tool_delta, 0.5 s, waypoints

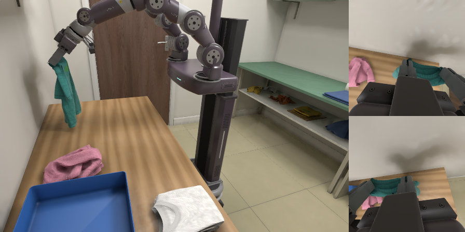R -518 213 964, -59 74 -33, -40 9 91, 5. L -479 212 854, -65 74 -19, -34 -6 94, 4. Base. Camera 1326, 2 45 89, 100 -5 0

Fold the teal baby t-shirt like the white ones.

R453501483500500500502 L453499483501500500501 B500500500
